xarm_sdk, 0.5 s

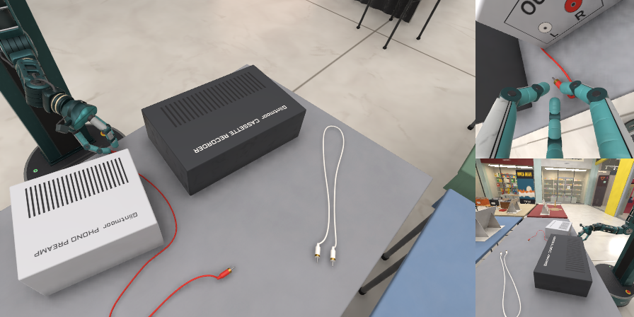R 562 23 841, 67 25 -70, -65 -24 -72, 19, tips 0 -18 153, 16 9 152, -15 9 152. Base. Camera 1225 -157 1563, -40 46 -79, 70 71 6
arm.set_servo_cartesian([561.9, 23.4, 840.9, -134.3, 0.0, -69.5])
arm.set_gripper_position(111)
arm.move_thumb(0.0, -18.0, 152.7)
arm.move_index(15.7, 9.0, 152.4)
arm.move_middle(-15.4, 8.9, 152.3)
base.move(0.0, 0.0, 0.0)

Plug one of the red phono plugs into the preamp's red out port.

arm.set_servo_cartesian([573.7, 29.3, 819.9, -134.2, 0.0, -69.6])
arm.set_gripper_position(113)
arm.move_thumb(0.0, -18.2, 152.8)
arm.move_index(15.8, 9.3, 152.5)
arm.move_middle(-15.5, 9.1, 152.4)
